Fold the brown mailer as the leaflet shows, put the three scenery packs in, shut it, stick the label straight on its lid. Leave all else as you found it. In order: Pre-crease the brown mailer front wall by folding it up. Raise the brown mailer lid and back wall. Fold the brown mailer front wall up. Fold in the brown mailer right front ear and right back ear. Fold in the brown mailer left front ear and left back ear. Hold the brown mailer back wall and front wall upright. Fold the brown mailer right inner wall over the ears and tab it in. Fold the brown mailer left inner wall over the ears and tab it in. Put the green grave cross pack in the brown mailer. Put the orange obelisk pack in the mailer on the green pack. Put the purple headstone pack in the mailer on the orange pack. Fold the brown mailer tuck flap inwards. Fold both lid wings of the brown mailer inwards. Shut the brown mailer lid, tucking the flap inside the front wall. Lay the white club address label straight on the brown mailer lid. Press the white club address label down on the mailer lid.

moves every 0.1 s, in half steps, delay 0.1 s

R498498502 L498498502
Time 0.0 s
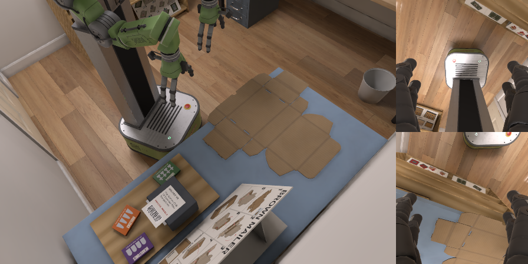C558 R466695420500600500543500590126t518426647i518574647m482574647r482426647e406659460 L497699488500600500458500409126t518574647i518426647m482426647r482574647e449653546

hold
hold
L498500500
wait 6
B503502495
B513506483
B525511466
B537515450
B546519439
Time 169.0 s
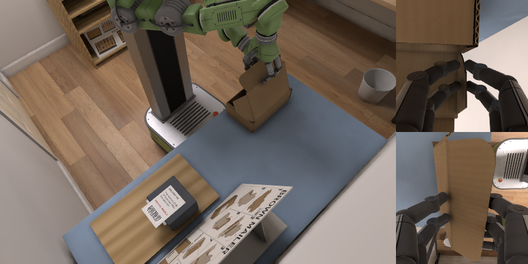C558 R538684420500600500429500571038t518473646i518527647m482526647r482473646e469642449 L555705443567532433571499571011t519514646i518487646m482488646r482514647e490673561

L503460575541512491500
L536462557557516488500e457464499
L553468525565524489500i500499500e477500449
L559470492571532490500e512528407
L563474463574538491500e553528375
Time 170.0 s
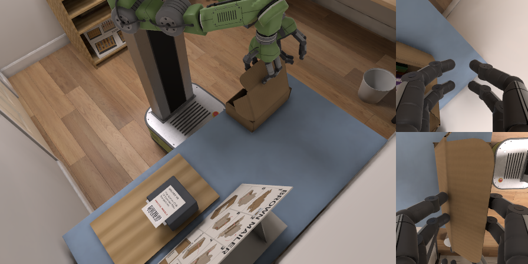C558 R538684420500600500430500571038t518473646i518527647m482527647r482473646e469643449 L576693443544582463586450490020t519518646i518482647m482482646r482518647e508666521

L545522409532560519500
L535532409522558523500
L519540409512550524500
Rr500501499 L494552406501536526500
L467564404493522528500
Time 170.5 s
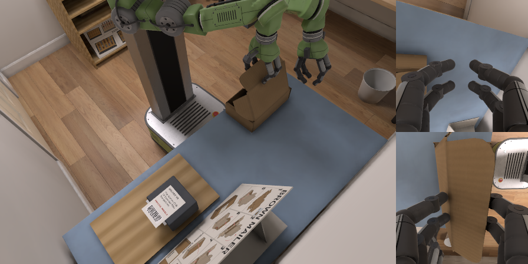C558 R538684420500600500430500571038t518473646i518527647m482527647r482473647e469643449 L585701419509595470575473439020t519518646i518482647m482482646r482518647e531653495

Rr500501499 L447570408486510527500
L448558426486502523500
L467534463
hold
L494504503
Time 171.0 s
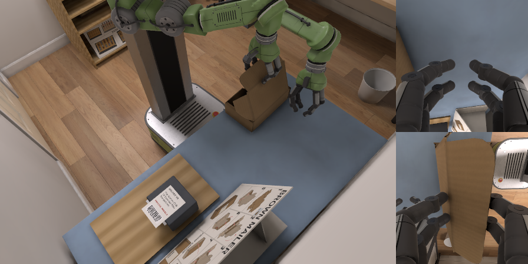C558 R538684420500600500429500571038t518473646i518527647m482527647r482473646e469643449 L576713401490592462574482435020t519518646i518482647m482482646r482518647e535651487

hold
hold
L498502500500500500500
L498504500
L498502500
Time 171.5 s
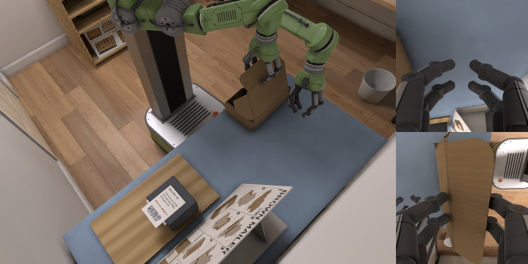C558 R538684420500600500430500571038t518473646i518527647m482527647r482473646e469642449 L575714401490592462574481435020t519518646i518482647m482482646r482518647e535651487

hold
hold
hold
R496490503 L511480527503500493500t500505500i500495500m500495500r500505500
R496480503 L523462553508500486500
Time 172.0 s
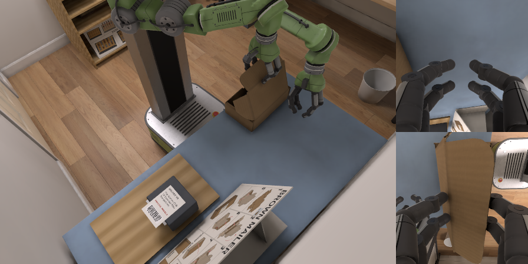C558 R538684420500600500430500571038t518473646i518527647m482527647r482473646e469642449 L576713403491592463574481435021t519519646i518481647m482481646r482519647e534652488

R493468507 L530452568509500482500
R488460512 L529452570509500482500
R488452512r500499500 L524452569507496484500
R487448504500502500500t500502500i500497500m500497500r500502500 L520452570506492487500
R471460483497516492500i500496499m500496499r500503499e477496498 L510452571501478496500
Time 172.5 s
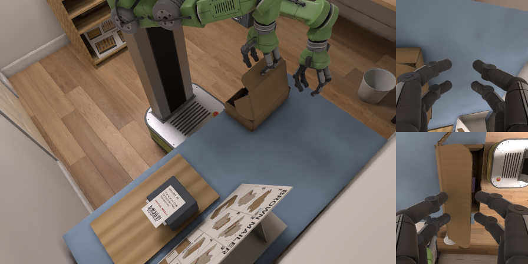C558 R536673422501600500430501571038t518473646i518527647m482526647r482473646e468635450 L584701420506595468572474436030t519523646i518477647m482477646r482523647e530654498

R451478462495532483500t500508498i500488497m500487497r500512497 L503452573494466503500
R438488450494538477500t500501500i500499500m500499500r500501500 L492450572489458508500
R434488449496540474500t500507498i500491497m500491497r500509498 L488448573487456508500
R435496451498540476500t500499501i500503501m500504501r500497502 L478452571488456510500
R435504453498540476500i500503501 L467456567486456513500
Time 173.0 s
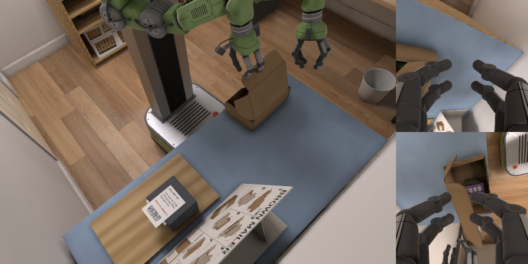C558 R522670410519598493458515590022t518480645i518518645m482517645r482482645e453647450 L582688439513592463591474468030t519523646i518477647m482477646r482523647e521656513

R437510452499538474500e468526506 L451462559486456513500e450516553
R437514454501538473500m500503501e468518506 L440468553484456513500e446528550
R447524463501538471500 L431472547484456515500
R459536477503538471500 L428478541484458515500
R485550497504532475500 L431500514490470510500
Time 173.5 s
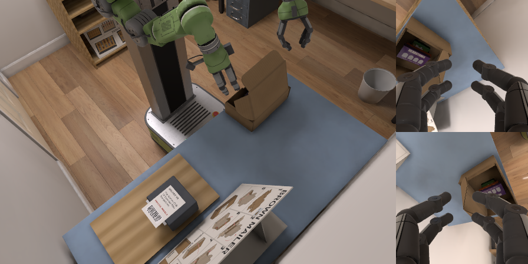C558 R509675399539591485495518598029t518477646i518523646m482523646r482478647e438658455 L567680451519588456598483508030t519523646i518477647m482477646r482523647e506660527

R510556512503524481500 L439522488495486505500
R517542513502514489500 L464522482499496504500
L486510492
R502502502
L498500502500500500500
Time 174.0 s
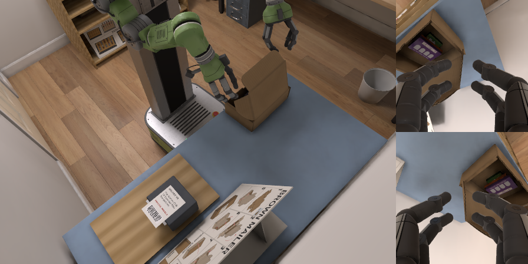C558 R511683401545588482508516598030t518477646i518523646m482523646r482478647e434665459 L559683449520587455598486515030t519523646i518477647m482477646r482523647e502662530

hold
hold
hold
hold
hold
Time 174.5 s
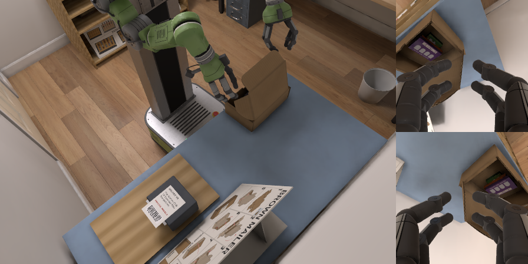C558 R511683401545588482508516598030t518477646i518523646m482523646r482478647e434665459 L559683449520587455598486515030t519523646i518477647m482477646r482523647e502662530

R500500502 L500498502
R500500502 L500496502
hold
hold
hold
R510530500495500493500 L504532489493508493500
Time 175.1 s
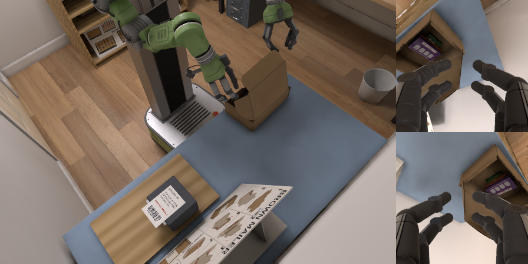C558 R511683401545588482508516598030t518477646i518523646m482523646r482478647e435665459 L560683449520587455598486515030t519523646i518477647m482477646r482523647e502662530

R522560500489502486500 L508562476488514488500
R528564495491502485500e479528522 L510568474488512490500e488526514
R527550491496500489500 L510550474489506494500
R523540490498498490500 L510540476489502498500
R521534492498498490500 L508534478489502498500
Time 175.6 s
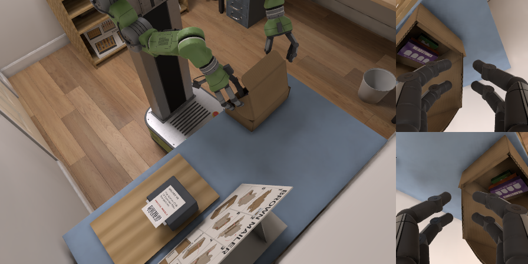C558 R518696399552582478510519598030t518477646i518523646m482523646r482478647e432671462 L562696443521582446598481509030t519523646i518477647m482477646r482523647e501668532

R515522493 L505524485
R510514496499500496500 L502516489
R504506499 L499506494
R500502502
L498500502
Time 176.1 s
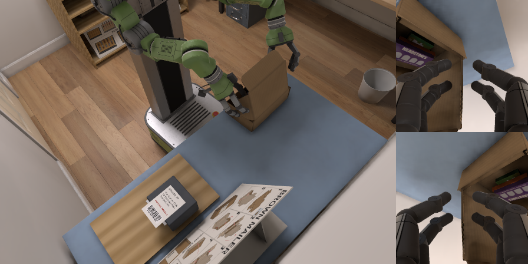C558 R521701398556580478510519598030t518477646i518523646m482523646r482478647e432673462 L563701439521580443598480509030t519523646i518477647m482477646r482523647e501670532

Rt500502500i500498500m500498500r500503500 Lt500498500i500503500m500502500r500497500
Rt500504500i500496500m500495500r500505500 Lt500496500i500505500m500504500r500494500
Rt500504500r500505500
Rt500504500i500496500m500495500r500505500 Lt500496500i500505500m500504500r500494500
Rt500504500i500496500m500495500r500505500 Lt500496500i500505500m500504500r500494500
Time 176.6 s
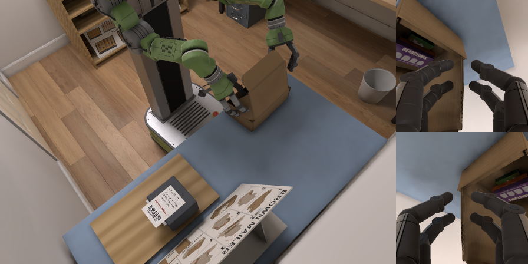C558 R521701398556580478510519598022t518481646i518520646m482519646r482482647e432673462 L563701439521580443598480509022t519519646i518481647m482480646r482518647e501670532

Rt500504500i500496500m500495500r500505500 Lt500496500i500505500m500504500r500494500
Rt500504500i500496500m500495500r500505500 Lt500496500i500505500m500504500r500494499
Rt500504500i500496500m500495500r500505500 Lt500496500i500505500m500504500r500494499
Rt500504500i500496500m500495500r500505500 Lt500496500i500505500m500504500r500494500
Rt500504500i500496500m500495500r500506500 Lt500496500i500505500m500504500
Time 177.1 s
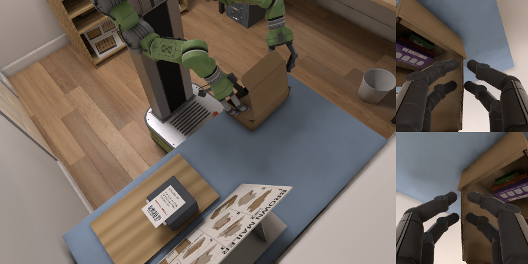C558 R521701398556580478510519598011t518487646i518514646m482512647r482489647e432673462 L563701439521580443598480509009t519513646i518488647m482486646r482510646e501670532

Rt500504500i500496500m500495500r500506500 Lt500496500i500505500m500504500r500498500
Rt500504500i500496500m500495500 Lt500496501i500505500m500504501r500501500
Rt500504500i500496500m500499500r500501499 Lt500496500m500504500
Rt500504500i500495500m500500499 Lt500501500i500501499m500505500
Rt500499500i500498500 Lt500498499i500504498m500502499r500497499
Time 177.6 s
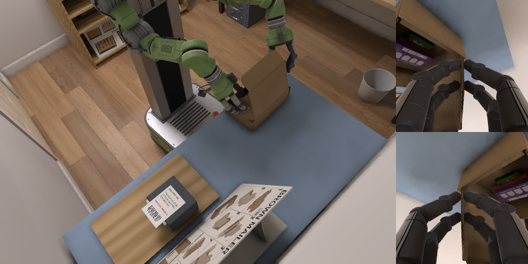C558 R521701398556580478510519598000t518493647i518509647m482509647r482492647e432673462 L563701440521580443598480509000t519509647i518492648m482491647r482509647e501670532

Rt500506497i500491496m500487495r500513495 Lt500491496i500513494m500511495r500487494
Rt500513493i500482490m500478489r500522489 Lt500484493i500522489m500519490r500478489
Rt500518490i500475486m500472485r500528485 Lt500480490i500527485m500524486r500474485
Ri500476486 Lr500475486
Lt500482490
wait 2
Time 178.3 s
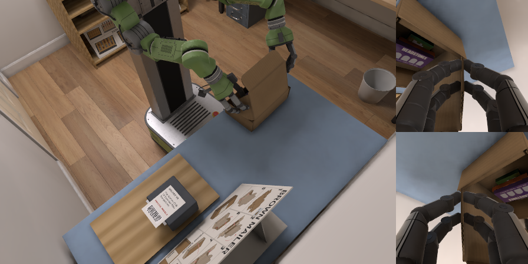C558 R521701398556580478510519598000t518494646i518507646m482507646r482494647e432673462 L563701439521580443598480509000t519507646i518494646m482493646r482506646e501670531

hold
R501500504502508498500 L496498501496490503500
R503500506503518495500 L494500499495480505500
R505500507507532493500 L491500495493470507500
R508500511508544490500 L490500492491460508500
R514502510510552488500 L492500487488450510500
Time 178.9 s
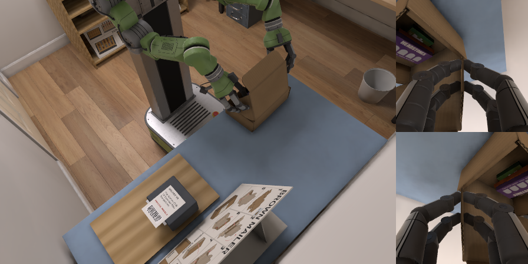C558 R522701399554578470532514594000t518494646i518507646m482507646r482494647e430673464 L562701438529579445594486530000t519507646i518494646m482493646r482506646e499670533

R518502509512556488500 L491500483486444513500
R520500509514558485500 L491500481486442513500
R519500507512556486500 L492500479486444513500
R517502505507546484500 L495502483485454509500
R513504504503534485500 L496502487484466503500
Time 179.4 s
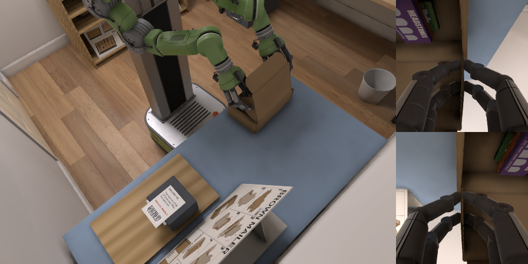C558 R527702400545576453572500569000t518494646i518507646m482507646r482494647e432673464 L561701434546576454570500571000t519507646i518494646m482493646r482506646e500669530

R505506505495520485500 L493506495485482495500
R499510506489508486500 L494508501484494489500
R495512507485500484500 L493512507481500485500
R493514507483500483500 L492514510480500481500
R492516510480500481500 L492516510480500481500
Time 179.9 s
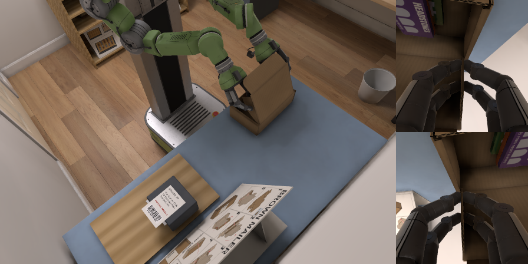C558 R527704401550565443578495562000t518494646i518507646m482507646r482494647e426676467 L560704434556564448564505576000t519507646i518494646m482493646r482506646e497673537

R492518510480500481500 L491516508480500481500
R492516510483500483500 L491516508483500483500
R493514507485500486500 L493514507485500484500
R497508505490498492500 L497508505490502490500
L498504502
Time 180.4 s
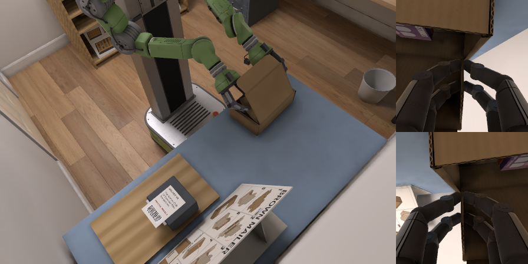C558 R525707402558549435577493563000t518494646i518507646m482507646r482494647e417679470 L559707435564549440566506575000t519507646i518494646m482493646r482506646e494676545

L498500500498500500500
hold
hold
R498500500498498502500t500513494i500482491m500480490r500520490
R496500501496494503500t500504498i500494497m500493497r500507497
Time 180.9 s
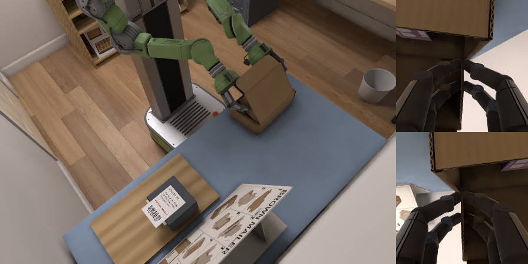C558 R525707402559549435576495565000t518494646i518507646m482507647r482494647e417679470 L559707435564549440566507575000t519507646i518494646m482493646r482506646e494676545

R496500501497492505500t500499500i500501500m500501500r500499500
R494500501494492503500t500499500i500501500m500501500r500499500
R487500508487492498500t500499500i500502500m500502500r500499500
R475498521482492491500t500501499i500499499m500499499r500501499
R449484543477496486500t500498499i500503499m500502499r500498499
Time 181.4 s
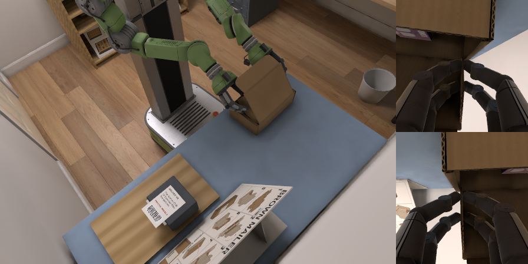C558 R523707404563543435572499570002t518491646i518509646m482509647r482491648e411679472 L559707435563549440566507575000t519507646i518494646m482493646r482506646e494676545

R423470556475496486500t500491500i500509501m500509500r500490499
R420458530481492507500t500484500i500516501m500516500r500484500
R429450490490488536500t500484501i500516501m500519499r500483500 L500500502
R444444467495484554500t500490500i500511500m500512499r500489500e508464547
R459438464499476561500m500505500e544494529
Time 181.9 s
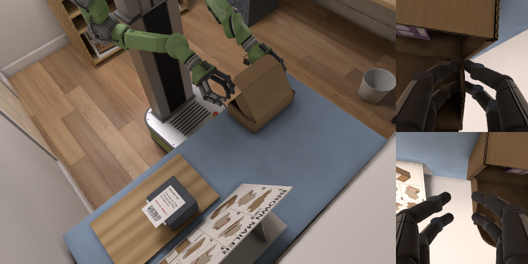C558 R504697407562545436563519575035t518474647i518525646m482528646r482475647e397671481 L559707435563549440566507575000t519507646i518494646m482493646r482506646e494676545

R479434471502468567500t500499500i500502500m500499500e580516492
R509436484504462568500e606518447
R533442494503458566500
R548444498507454566500
R553442503511452565500
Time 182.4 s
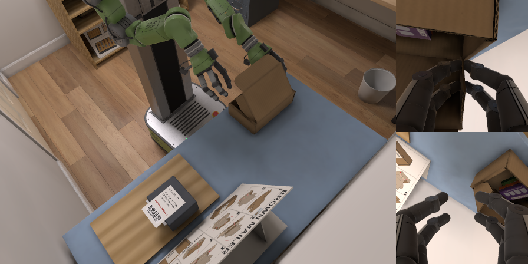C558 R507683404545578456515542590038t518473646i518527646m482527646r482473647e423671469 L559707435564549440566507575000t519507646i518494646m482493646r482506646e494676545

R556442506513448561500
R559450512516444556500e630424420 Le500502500
R570470528519442551500
R585490544522444547500
R592512561526444542500
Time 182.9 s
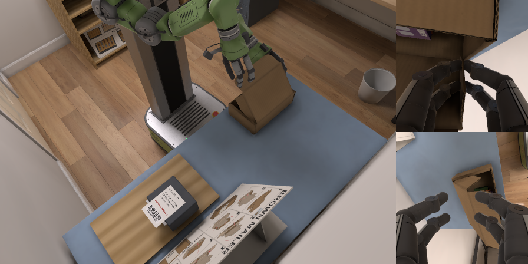C558 R524673410516598485453521586038t518473646i518527646m482527646r482473647e455650452 L559707435564549440566507575000t519507646i518494646m482493646r482506646e494676545

R593522569527446536500
R562536550520462523500
R523544524
R497546507e494524503 Li500526485r500477487e500502500
R490536502
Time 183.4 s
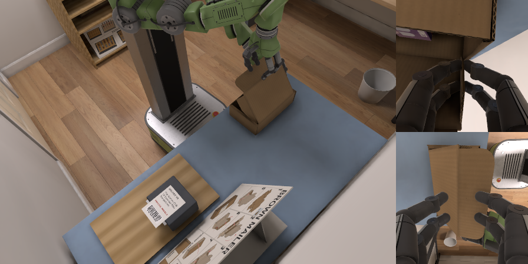C558 R537682421500600500430500571038t518473646i518527646m482527646r482473647e469642449 L559707435563549440566507575000t519507646i518494646m482493646r482506646e494676546

R494520501
hold
hold
hold
R498500500 L498500502502504498500t500485492i500522488m500520489r500481490
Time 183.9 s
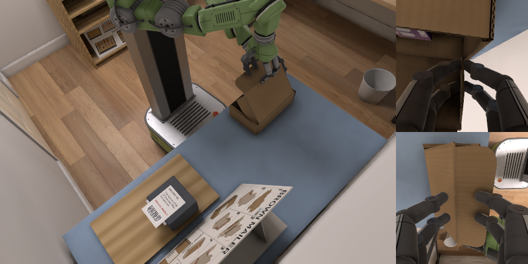C558 R537685421500600500430500571038t518473646i518527646m482527646r482473647e468644449 L559707435564549440566507575000t519507646i518494646m482493646r482506646e494676545

L497500505503510495500t500494498i500509497m500508497r500493497
L499500506503510495500t500501500i500499500m500499500r500501500
L499498506501508494500t500501500m500499500
L492500514496508489500t500501500i500498500m500499500r500501500
L480498526491508481500t500501499i500498499m500499499r500502499
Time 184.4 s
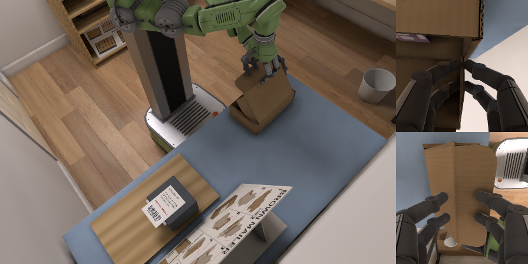C558 R537685421500600500430500571038t518473646i518527646m482527646r482473647e468644449 L559707436561546436571502570002t518510647i518492647m482490647r482508647e492676549

L461490554482504477500t500504499i500494499m500496499r500505499
L449476578479502475500t500509499i500490500m500491500r500509500
L474468582506508479500t500508500m500491500
L512464571540512483500m500493501r500506501
L542464545556516486500t500501500m500498500
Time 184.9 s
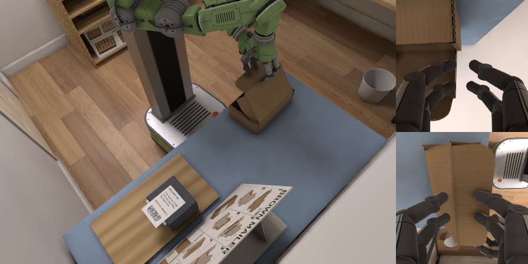C558 R537684421500600500430500571038t518473646i518527646m482527646r482473647e468644449 L553701454564537433575486564020t518518646i518483647m482481646r482517646e485670567

L550470518561520487500e479490451
L553470491563526489500m500502500
L553472466565532491500m500501500
L555472452566536493500
Ri500501501 L555476446566538495500
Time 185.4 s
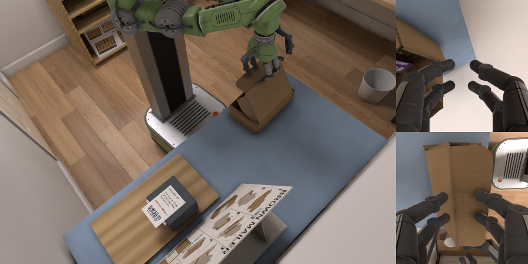C558 R537685421500600500430500571038t518473646i518527646m482527646r482473647e469645449 L567695451554566448584452527021t518518646i518482647m482482647r482518647e490668546

L553478444562542497500
L550482440559546502500
L547496431552550507500
L544512417539556515500
L539528408528558521500
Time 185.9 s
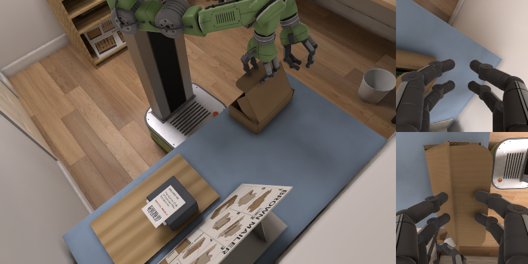C558 R537685421500600500430500571037t518473646i518527647m482527646r482473647e469645449 L580694433532589466583457465021t518518646i518482647m482482647r482518647e515659513

L531534407520558523500
L517540410514552524500
Ri500501500 L493548412502536524500
L466556412492516524500
L447564418486506525500
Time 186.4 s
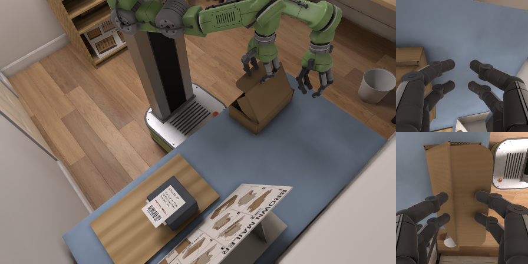C558 R537685421500600500430500571038t518473646i518527647m482527646r482473647e468645449 L582706409499595468570478432021t518518646i518482647m482482647r482518647e534648490

L445558428486502523500
Ri500501499 L462540458492500514500
L485516484497498505500
hold
L497502505498498500500
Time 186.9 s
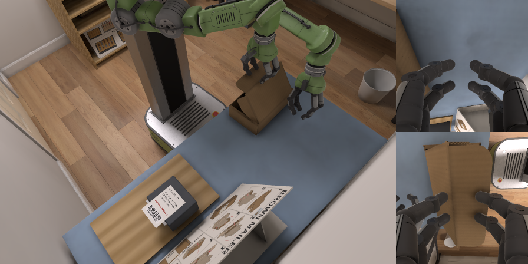C558 R537685421500600500430500571038t518473646i518528646m482527646r482473647e468645449 L574713399489592463572482433021t518518646i518482647m482482647r482518647e536647484

Ri500500501
Ri500499501
L496506499500498500500e501488496
L479536498500496500500
L465558498500492500500
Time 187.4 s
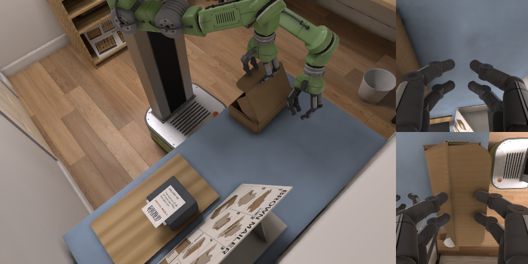C558 R537684421500600500430500571038t518473646i518527647m482527646r482473647e468644449 L573716399489592462573481434021t518518646i518482647m482482647r482518647e535647485

R496506501500498500500 L468558504
R494510501e498500500 L483532505
R494518503500498500500e496502501 L491514508
R496520503e496506503 L493506507
R496522503495500497500i500501500 L495500505
